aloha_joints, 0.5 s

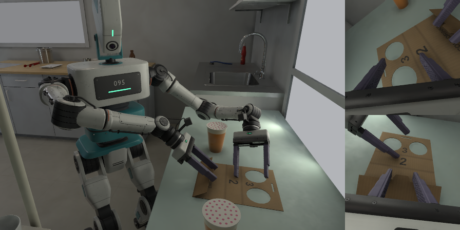R joints 91 4 -110 89 -140 41 73, 551 172 35, 56 53 -64, 68 -73 0, 57. L joints 37 40 -15 79 -103 70 -65, 636 277 33, 53 -57 -63, -84 -46 -29, 94. Torso joints 273. Base. Camera 1065 -348 545, -77 52 -37, 56 83 -1
[0.638, 0.690, -0.266, 1.379, -1.794, 1.214, -1.132, 0.74, 1.596, 0.069, -1.911, 1.558, -2.435, 0.716, 1.273, 0.45, 0.273, 0.000, 0.000, 0.000]

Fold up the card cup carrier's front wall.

[0.662, 0.703, -0.274, 1.386, -1.807, 1.231, -1.110, 0.49, 1.588, 0.002, -1.920, 1.430, -2.371, 0.664, 1.213, 0.45, 0.273, 0.000, 0.000, 0.000]
